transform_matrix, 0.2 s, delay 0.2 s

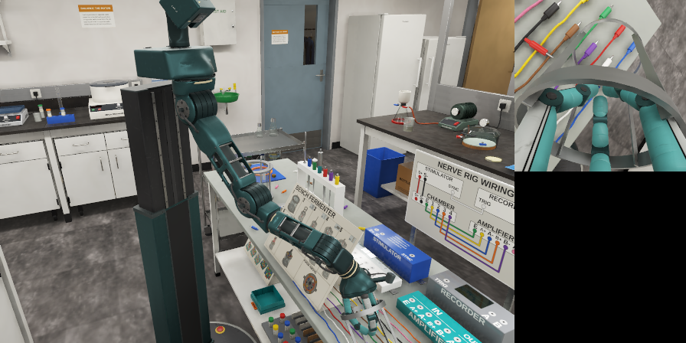R 699 -39 114, 48 -26 -84, -31 -94 11, 8, tips 0 -12 153, 10 6 153, -11 6 153. Base. Camera 894 -800 875, -54 75 -38, 81 58 -2
matrix: 0.818 -0.313 0.483 0.699 -0.207 -0.943 -0.261 -0.039 0.537 0.113 -0.836 0.114; gripper: 0.008; thumb: 0.000 -0.012 0.153; index: 0.010 0.006 0.153; middle: -0.011 0.006 0.153
base: 0.000 0.000 0.000

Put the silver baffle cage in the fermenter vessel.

matrix: 0.761 -0.325 0.562 0.706 -0.175 -0.936 -0.305 -0.043 0.625 0.134 -0.769 0.113; index: 0.011 0.006 0.153
